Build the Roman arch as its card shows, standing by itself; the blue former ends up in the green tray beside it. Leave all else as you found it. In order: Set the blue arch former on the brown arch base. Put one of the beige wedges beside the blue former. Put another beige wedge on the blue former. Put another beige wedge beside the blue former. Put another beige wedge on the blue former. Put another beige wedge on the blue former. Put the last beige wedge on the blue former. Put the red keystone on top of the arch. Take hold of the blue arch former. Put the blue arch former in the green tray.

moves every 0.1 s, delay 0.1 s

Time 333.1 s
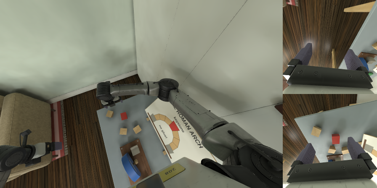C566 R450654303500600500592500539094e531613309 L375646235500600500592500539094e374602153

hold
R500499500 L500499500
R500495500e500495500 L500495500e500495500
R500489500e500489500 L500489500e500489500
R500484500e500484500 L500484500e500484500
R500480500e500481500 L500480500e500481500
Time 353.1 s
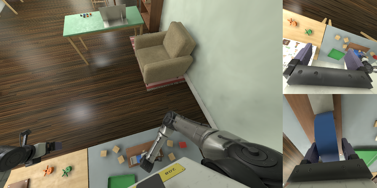C566 R511729209500600500526500403064e552651272 L381647233500600500592500539094e379604152

R508457506501502498500
R518454513501505495500
R532468523502508491500
R544488532503510488500
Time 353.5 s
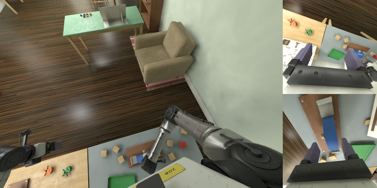C566 R516713213504600500521499402064e555648279 L381647233500600500592500539094e379603152

R551502535502511487500e541489520
R551508535502512486500e544488518
R550511534501512486500
R549512533500512486500
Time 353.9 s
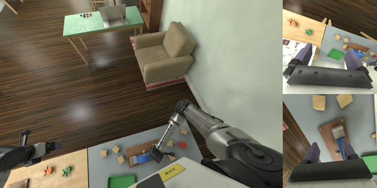C566 R540714229526596500502500400064e575641289 L381647233500600500592500539094e379603152

R549512533500512486500
R549513533500512487500
R549514533499512487500
R549514532498512487500
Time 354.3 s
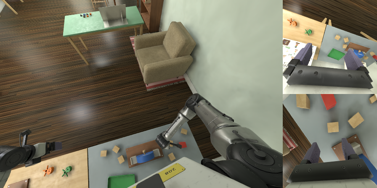C566 R561720243544589493484500401064e590634294 L381647233500600500592500539094e379603152

R548515532497512487500
R547516531496512487500
R547518529497511488500
R546519527497509490500
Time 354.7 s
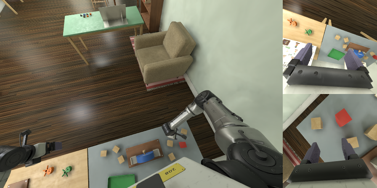C566 R582727257558579480467500406064e599629295 L381647233500600500592500539094e379603152

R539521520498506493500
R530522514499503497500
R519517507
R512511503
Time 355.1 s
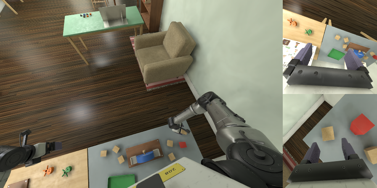C566 R595735263562574474461500408064e602629293 L381647233500600500592500539094e379603152

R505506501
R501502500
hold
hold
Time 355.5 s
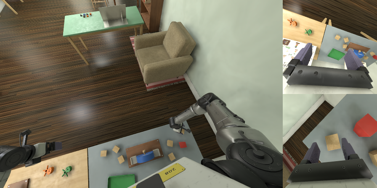C566 R597737263562575474461500408064e602630292 L381647233500600500592500539094e379603152

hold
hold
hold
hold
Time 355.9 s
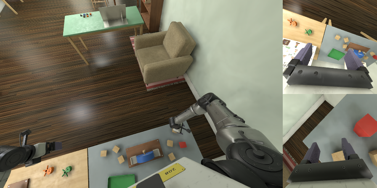C566 R597737263562575474462500408064e602630292 L381647233500600500592500539094e379603152

hold
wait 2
R486498501500498500500
R470496502500495500500
R454495503500492500500
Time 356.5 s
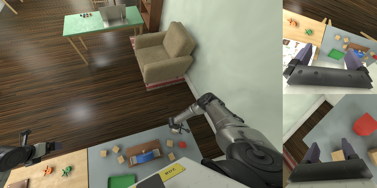C566 R591736264562575477465500406064e599631293 L381647233500600500592500539094e379603152

R449495503500489499500
R458498502500490499500
R472503501500493500500
R491507500
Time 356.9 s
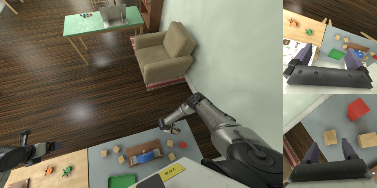C566 R574736265565574485478500403064e586635294 L381647233500600500592500539094e379603152

R502508499
R505505499
hold
hold
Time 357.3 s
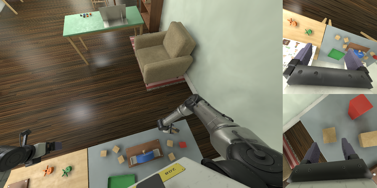C566 R574738264565574486478500402064e585636293 L381647233500600500592500539094e379603152

R507508498
R515516497500501500500
R520521495
R520521496500501500460
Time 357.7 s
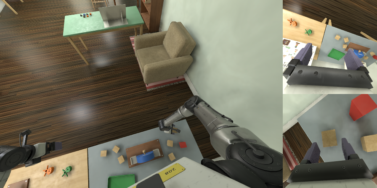C566 R579743263565574485477500403064e586638291 L381647233500600500592500539094e379603152

R516517497500500500460
R510511498500500500460
R504506499
hold
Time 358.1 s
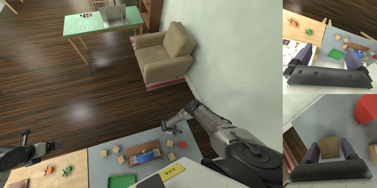C566 R585749262566574485477500403056e586642286 L381647233500600500592500539094e379603152

R500500500500500501460
R500499501500500500460
R501500501500500500490
R500500500500500500490
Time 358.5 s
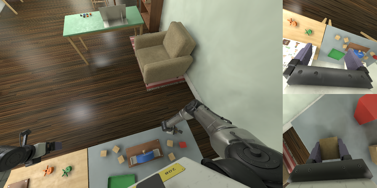C566 R585749262565574485477500403044e587642286 L381647233500600500592500539094e379603152

R500500499500500500490
hold
hold
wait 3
R500487500
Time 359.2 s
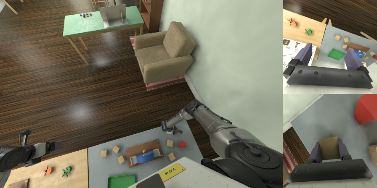C566 R585749262565574484477500403044e587642286 L381647233500600500592500539094e379603152

R498475498500499501500
R488472489501497506500
R476476478503495513500
R471482473504493519500
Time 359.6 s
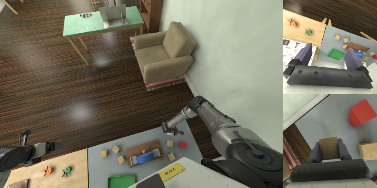C566 R581740259560579488480500402044e591637290 L381647233500600500592500539094e379604152

R471487474503492523500
R472490475502491524500e520499491
R471490474502491525500e521501488
R471490474501491525500
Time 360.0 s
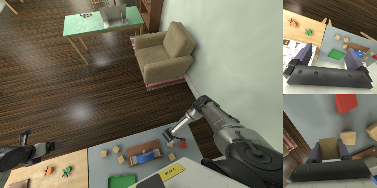C566 R568734248532595497492500400044e597635290 L381647233500600500592500539094e379604152

R471490475500491525500
R470490474500491525500
R471490472499491525500
R470490472498491525500
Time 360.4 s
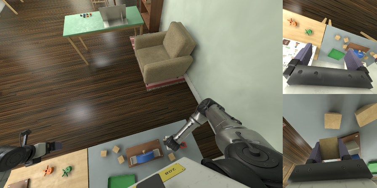C566 R555730236496600500505500400044e603636286 L381647233500600500592500539094e379604152

R470490473497491525500
R470492472496491525500
R471494472495491524500
R472501472496492520500
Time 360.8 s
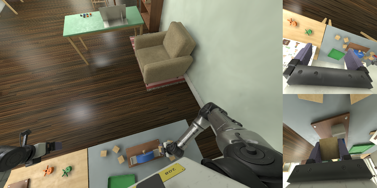C566 R541725223457590491520500402044e607639278 L381647233500600500592500539094e379604152

R474510474497494515500
R482515481498497509500
R491515490
R497509498
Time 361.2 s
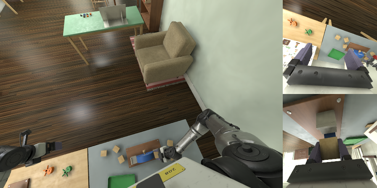C566 R533730215445582486525500403044e604645271 L381647233500600500592500539094e379603152

R499503499
hold
hold
R501507500
R501513500
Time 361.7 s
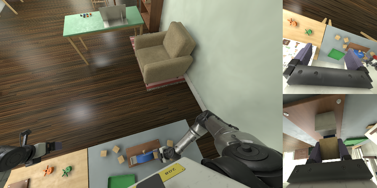C566 R532731215445582486525500403044e603646270 L381647233500600500592500539094e379604152

R501512500
R500508500
R499505500
R499503500500499500521
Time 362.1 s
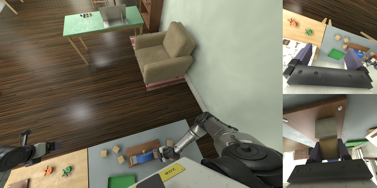C566 R533736215445582486525500403044e602647268 L381647233500600500592500539094e379604152

hold
hold
hold
hold
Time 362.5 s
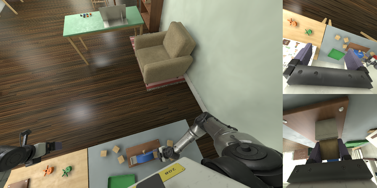C566 R532737215445582485526500403050e602647268 L381647233500600500592500539094e379604152

R500500500
hold
hold
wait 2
R508487502
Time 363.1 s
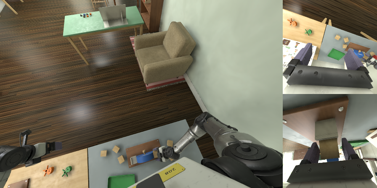C566 R532737215445582485526500403065e602647268 L381647233500600500592500539094e379604152

R518476504500502500500
R527475502500510499500
R529481497500519498500
R528490491500525497500
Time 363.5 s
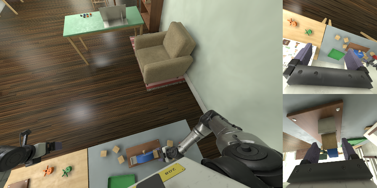C566 R539729216445583489520500402065e610643269 L381647234500600500592500539094e379604152

R525498490500528497500
R523502489500529497500
R523503489500529497500
R524504488500529497500
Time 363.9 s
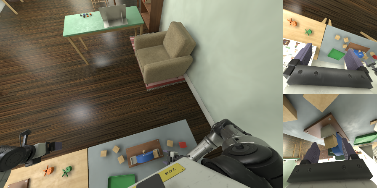C566 R550727212448585509481499402065e622641254 L381647233500600500592500539094e379604152

R523504488499529497500
R523505487499528497500
R523505488499528497500e503502474
R523505487498528498500
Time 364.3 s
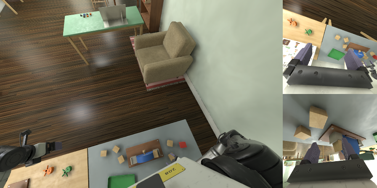C566 R560729207461587528442500419065e626641240 L381647233500600500592500539094e379604152

R523507488498528498500
R521510489498523498500
R516512492498517499500
R509513499499509499500
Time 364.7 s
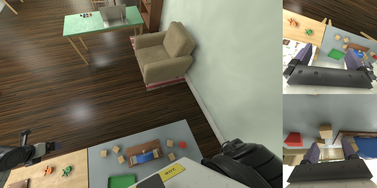C566 R571732201478590538413500450065e627641229 L381647233500600500592500539094e379603152

R501512503
R498507503500501500500
hold
hold
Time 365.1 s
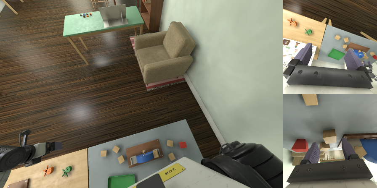C566 R571736202480590539410500455065e625643228 L381647233500600500592500539094e379603152

hold
hold
R497510505
R495520511500501500500
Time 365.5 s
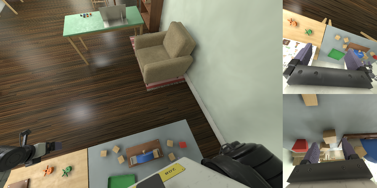C566 R572738202480590539411500455065e625643228 L381647233500600500592500539094e379603152

R492526515500502500500
R493527514500502500460
R495522511500501500460
R497515507500500500460
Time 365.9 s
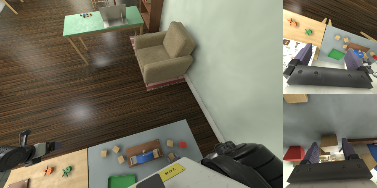C566 R569748207481590540410500457065e620647228 L381647233500600500592500539094e379603152

R498507504
hold
R500500500500500500460
R501500499500500500460
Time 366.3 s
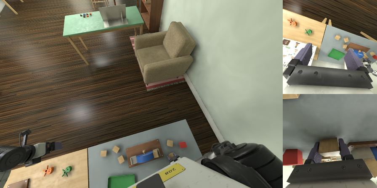C566 R568750209481590540410500457044e617648228 L381647233500600500592500539094e379603152

R501500499500500500490
R500500499500500500490
R500500500500500500490
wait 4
R499487500
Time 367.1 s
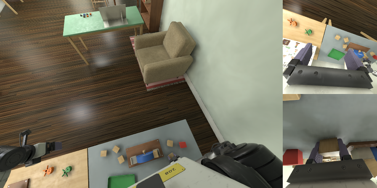C566 R568750209481590540410500457044e617648228 L381647233500600500592500539094e379603152

R497474500499501500500e513491509
R496466501496507498500
R493464502494514497500
R491469500491520497500
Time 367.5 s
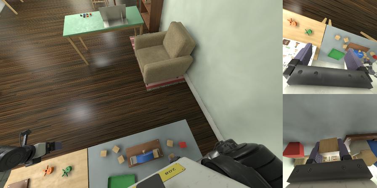C566 R567741209484591538408500461044e622645231 L381647233500600500592500539094e379604152

R490478500489523497500
R488484501488524498500
R486485500488524499500
R485486500488525500500
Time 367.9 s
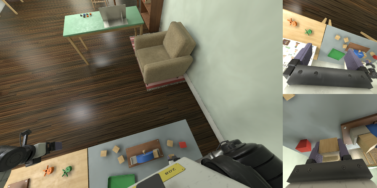C566 R563731209498596526400500492044e625643231 L381647233500600500592500539094e379604152

R483487501488525502500
R482489501488524503500
R481489501488524504500
R480490501488524505500
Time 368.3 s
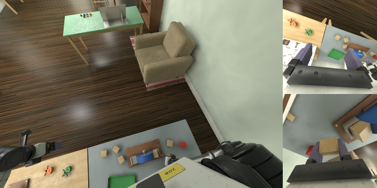C566 R555725210502600506406500533044e625643229 L381647233500600500592500539094e379604152

R480490502489524506500
R479490502490524507500
R479490501490524508500
R478491502491524509500
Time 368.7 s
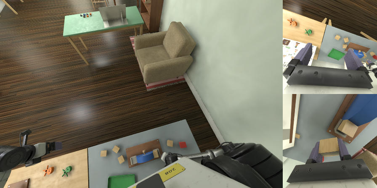C566 R546720210491599490424500565044e625643227 L381647233500600500592500539094e379604152

R478492503492524509500
R477492503493524510500
R476494504494524511500
R475500504495522511500
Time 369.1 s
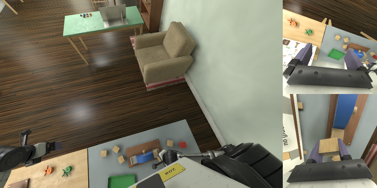C566 R537717211475596485448500585044e625643223 L381647233500600500592500539094e379604152

R475508505496519509500
R482513504498512506500
R491514502
R498509501
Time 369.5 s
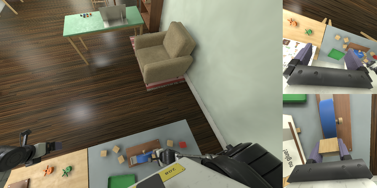C566 R528720213459591488473500596044e621644217 L381647233500600500592500539094e379604152

R500503500500500500500
hold
R500500500
R500501500
R500504500
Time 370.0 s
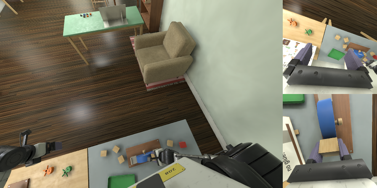C566 R527722213459590489474500597044e620645217 L381647233500600500592500539094e379604152

R500508500
R500510501
R500510500
R500508500
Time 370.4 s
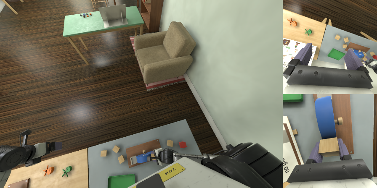C566 R527726214459590489474500597044e618646217 L381647233500600500592500539094e379604152

R500505499500500500521
R500502500
hold
hold
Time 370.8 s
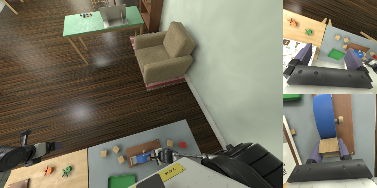C566 R527727214459590489474500597044e618647217 L381647233500600500592500539094e379604152

hold
hold
hold
hold
